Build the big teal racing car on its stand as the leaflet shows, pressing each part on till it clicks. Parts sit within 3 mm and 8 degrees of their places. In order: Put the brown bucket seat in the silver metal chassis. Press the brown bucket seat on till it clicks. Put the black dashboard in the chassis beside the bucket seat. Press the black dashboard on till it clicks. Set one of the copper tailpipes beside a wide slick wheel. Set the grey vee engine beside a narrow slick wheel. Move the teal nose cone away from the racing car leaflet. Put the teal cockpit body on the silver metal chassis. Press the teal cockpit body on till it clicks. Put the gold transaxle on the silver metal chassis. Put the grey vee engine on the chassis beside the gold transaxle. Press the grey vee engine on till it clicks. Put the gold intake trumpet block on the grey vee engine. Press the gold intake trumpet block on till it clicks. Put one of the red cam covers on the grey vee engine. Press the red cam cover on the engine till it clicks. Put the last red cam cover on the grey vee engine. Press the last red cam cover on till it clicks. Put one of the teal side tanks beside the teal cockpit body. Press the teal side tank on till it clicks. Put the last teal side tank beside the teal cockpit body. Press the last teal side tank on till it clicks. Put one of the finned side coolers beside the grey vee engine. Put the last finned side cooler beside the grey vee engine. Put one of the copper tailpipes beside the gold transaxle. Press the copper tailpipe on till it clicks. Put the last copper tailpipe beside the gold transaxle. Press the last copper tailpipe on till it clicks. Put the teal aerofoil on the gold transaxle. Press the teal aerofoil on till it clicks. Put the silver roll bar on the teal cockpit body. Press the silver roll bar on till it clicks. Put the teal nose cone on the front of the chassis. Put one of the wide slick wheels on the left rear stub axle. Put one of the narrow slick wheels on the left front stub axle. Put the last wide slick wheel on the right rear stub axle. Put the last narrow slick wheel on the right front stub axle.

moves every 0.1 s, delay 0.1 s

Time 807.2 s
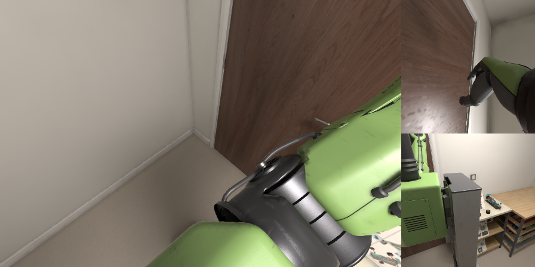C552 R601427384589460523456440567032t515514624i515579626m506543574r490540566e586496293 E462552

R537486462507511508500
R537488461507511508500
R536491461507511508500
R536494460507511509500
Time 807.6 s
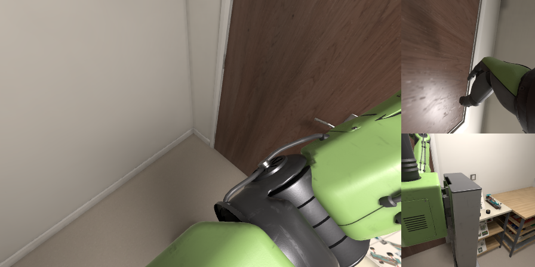C552 R617423367595469505474429566032t515514624i515579626m506543574r490540566e589497289 E462552

R536497460506511509500
R536500460506511510500
R537504461505510510500
R537507461505510511500
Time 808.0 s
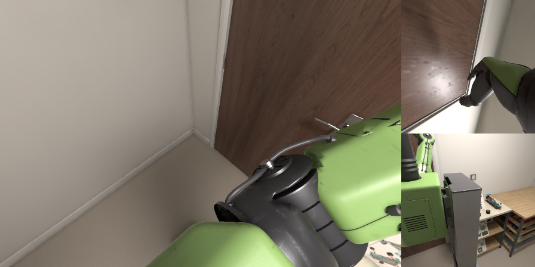C552 R633423350598483489494422562032t515514624i515579626m506543574r490540566e593498285 E462552

R537510461505510512500
R536513462505510512500
R535517463504509513500
R535520464504508513500
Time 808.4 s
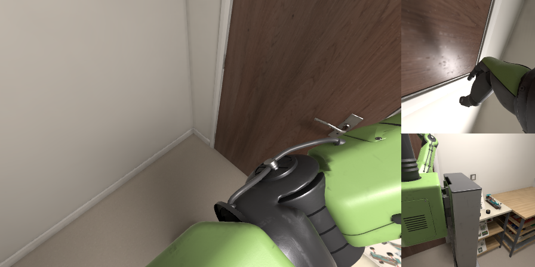C552 R648430333597501475516419556032t515514624i515579626m506543574r490540566e597501281 E462552

R535524466504508514500
R534527467504508514500
R533530469504507515500
R532533471503506515500
